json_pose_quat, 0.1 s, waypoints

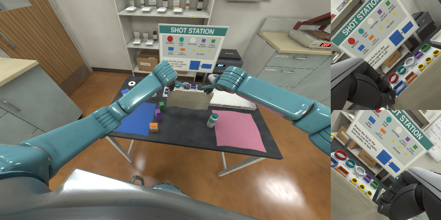R 604 -103 217, 19 1 -98, 98 5 19, 0, tips 13 42 123, 22 48 125, 4 54 123. L 593 86 215, 18 1 -98, -98 -6 -18, 0, tips 12 -40 125, 21 -46 124, 4 -48 126. Base. Camera 125 17 608, 61 14 -78, 22 -98 0
{"right": {"position": [0.604, -0.103, 0.217], "rotation": [0.066, 0.685, 0.722, 0.068], "gripper": 0.000, "thumb": [0.013, 0.042, 0.123], "index": [0.022, 0.048, 0.125], "middle": [0.004, 0.054, 0.123]}, "left": {"position": [0.593, 0.086, 0.215], "rotation": [0.068, -0.724, 0.683, -0.062], "gripper": 0.000, "thumb": [0.012, -0.040, 0.125], "index": [0.021, -0.046, 0.124], "middle": [0.004, -0.048, 0.126]}, "base": [0.000, 0.000, 0.000]}

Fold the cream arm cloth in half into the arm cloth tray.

{"right": {"position": [0.645, -0.104, 0.222], "rotation": [0.085, 0.679, 0.723, 0.091], "thumb": [0.020, 0.070, 0.109], "index": [0.018, 0.025, 0.113], "middle": [0.005, 0.050, 0.120]}, "left": {"position": [0.629, 0.084, 0.220], "rotation": [0.089, -0.725, 0.678, -0.081], "thumb": [0.020, -0.078, 0.105], "index": [0.018, -0.027, 0.113], "middle": [0.006, -0.035, 0.118]}}
